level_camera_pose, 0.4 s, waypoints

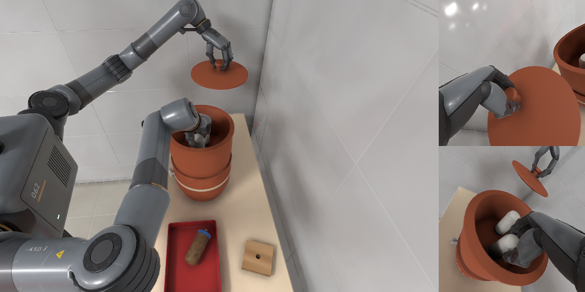R -66 576 558, 1 100 -1, 36 0 93, 39, tips 16 20 123, 26 76 125, 6 75 125, -14 43 56. L 7 480 877, 9 100 -4, -91 10 40, 19, tips 17 -29 123, 25 -65 125, 6 -64 124, -14 -58 121. Camera 908, 1 74 68, 100 -2 0
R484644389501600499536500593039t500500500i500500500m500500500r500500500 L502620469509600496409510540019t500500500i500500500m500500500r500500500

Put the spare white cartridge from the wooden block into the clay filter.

R483644390501600500592499540024t505537487i498478495m500479493 L502619469509600496409510540004t506463484i498524491m500515493
